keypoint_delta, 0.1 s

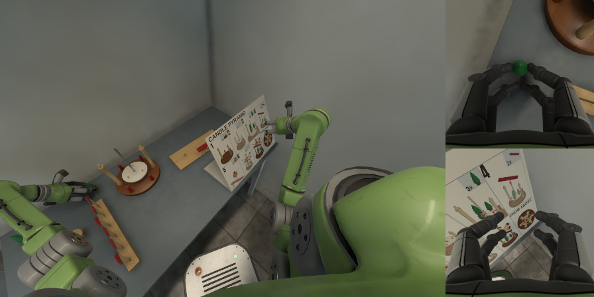R 242 469 511, -9 71 70, 99 0 14, 51, tips 18 -34 147, 18 34 147, -18 34 147, -18 -34 147. L -627 659 285, 18 88 45, 93 0 -37, 21, tips 18 18 147, 18 -18 147, -18 -6 143, -18 8 143. Base. Camera 684, 0 78 63, 100 0 0

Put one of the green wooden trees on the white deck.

R500500500495500499504500500t500500500i500500500m500500500r500500500 L500494500486499506514499495t500491497i500514495m500501500r500499500 B500500500
